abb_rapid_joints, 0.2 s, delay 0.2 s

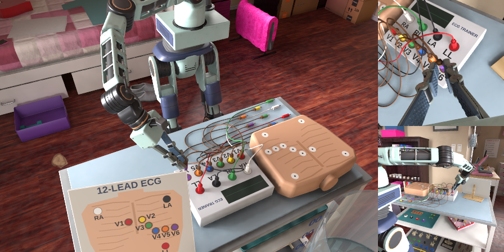R joints 70 87 69 59 143 -63 102, 606 -309 136, 37 48 -79, 77 -64 -3, 13. Torso joints 422. Base. Camera 1157 -542 860, -65 31 -69, 43 90 0
MoveAbsJ [70.4,86.7,69.2,58.7,142.8,-63.2,101.6], vmax, fine, tool0;
g_MoveTo 13.2;
Set_torso [422.1];
Set_base [0.0,0.0,0.0];

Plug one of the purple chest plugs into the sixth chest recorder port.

MoveAbsJ [69.4,88.1,68.6,57.8,142.6,-62.1,101.3], vmax, fine, tool0;
g_MoveTo 0.2;
Set_base [-0.1,0.0,0.0];
